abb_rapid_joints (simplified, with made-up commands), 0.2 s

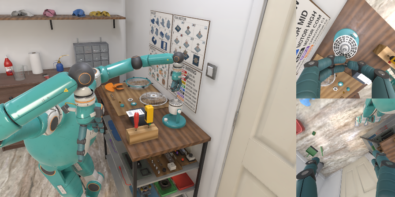R joints 7 113 45 109 126 -113 -51, 298 -380 380, 2 0 -100, 0 100 0, 126, tips 0 -75 146, 12 74 147, -12 74 147. L joints 96 70 -62 67 -89 105 -94, 561 395 250, 0 4 -100, -40 -92 -4, 3, tips 0 12 129, 12 -8 130, -12 -9 131. Torso joints 463. Base. Camera 557 -901 821, -12 89 -44, 99 15 3
T_ROB_R: MoveAbsJ [6.5,113.1,44.8,109.0,125.7,-112.8,-50.7], v10, fine, tool0;
T_ROB_R: g_MoveTo 126.1;
T_ROB_R: Set_thumb [0.0,-74.9,145.6];
T_ROB_R: Set_index [11.5,73.7,146.7];
T_ROB_R: Set_middle [-11.5,73.7,146.7];
T_ROB_L: MoveAbsJ [96.0,69.7,-61.7,67.0,-89.2,105.0,-94.2], v10, fine, tool0;
T_ROB_L: g_MoveTo 3.0;
T_ROB_L: Set_thumb [0.0,11.8,129.4];
T_ROB_L: Set_index [11.5,-7.9,130.0];
T_ROB_L: Set_middle [-11.5,-8.8,131.2];
Set_torso [462.9];
Set_base [0.0,0.0,0.0];

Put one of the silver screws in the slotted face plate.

T_ROB_R: MoveAbsJ [6.6,113.1,44.8,109.1,125.8,-112.8,-50.6], v10, fine, tool0;
T_ROB_R: Set_index [11.5,73.6,146.8];
T_ROB_R: Set_middle [-11.5,73.6,146.8];
T_ROB_L: MoveAbsJ [97.6,62.7,-63.1,57.8,-92.5,102.8,-109.4], v300, fine, tool0;
T_ROB_L: g_MoveTo 1.9;
T_ROB_L: Set_thumb [0.0,11.6,129.5];
T_ROB_L: Set_index [11.5,-7.6,129.9];
T_ROB_L: Set_middle [-11.5,-7.7,130.3];
Set_base [-0.1,0.0,0.0];
